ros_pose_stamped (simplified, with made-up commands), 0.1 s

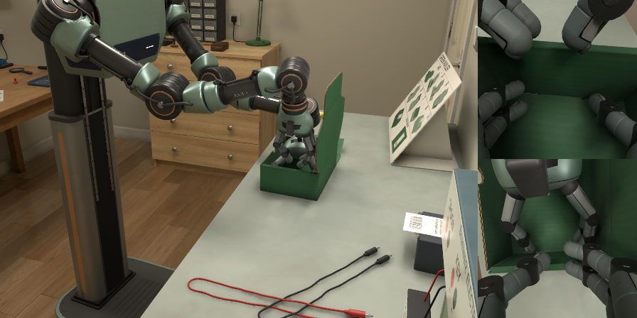R 633 -64 102, -1 24 -97, 100 3 0, 14, tips 0 -16 145, 12 15 146, -12 15 147. L 626 -53 24, 11 -82 -57, -99 -11 -3, 65, tips 0 42 146, 12 -42 147, -12 -39 146. Base. Camera 963 -1149 601, -37 83 -41, 91 41 0
right_pose: {position: {x: 0.6329, y: -0.0637, z: 0.1019}, orientation: {x: -0.690, y: -0.714, z: -0.084, w: 0.089}}
right_gripper: {position: 0.0138}
right_thumb: {thumb_x: 0.0000, thumb_y: -0.0158, thumb_z: 0.1453}
right_index: {index_x: 0.0115, index_y: 0.0148, index_z: 0.1465}
right_middle: {middle_x: -0.0115, middle_y: 0.0153, middle_z: 0.1468}
left_pose: {position: {x: 0.6264, y: -0.0526, z: 0.0241}, orientation: {x: 0.655, y: -0.595, z: 0.358, w: 0.299}}
left_gripper: {position: 0.0650}
left_thumb: {thumb_x: 0.0000, thumb_y: 0.0416, thumb_z: 0.1460}
left_index: {index_x: 0.0115, index_y: -0.0417, index_z: 0.1467}
left_middle: {middle_x: -0.0115, middle_y: -0.0392, middle_z: 0.1464}
base: {forward: 0.0000, left: 0.0000, turn_left: 0.000}

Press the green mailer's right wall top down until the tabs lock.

right_pose: {position: {x: 0.6353, y: -0.0635, z: 0.0909}, orientation: {x: -0.690, y: -0.713, z: -0.083, w: 0.089}}
right_gripper: {position: 0.0143}
right_thumb: {thumb_x: 0.0000, thumb_y: -0.0165, thumb_z: 0.1461}
right_index: {index_x: 0.0115, index_y: 0.0151, index_z: 0.1469}
right_middle: {middle_x: -0.0115, middle_y: 0.0153, middle_z: 0.1465}
left_pose: {position: {x: 0.6259, y: -0.0542, z: 0.0127}, orientation: {x: 0.664, y: -0.589, z: 0.345, w: 0.305}}
left_gripper: {position: 0.0691}
left_thumb: {thumb_x: 0.0000, thumb_y: 0.0406, thumb_z: 0.1450}
left_index: {index_x: 0.0115, index_y: -0.0429, index_z: 0.1472}
left_middle: {middle_x: -0.0115, middle_y: -0.0482, middle_z: 0.1474}
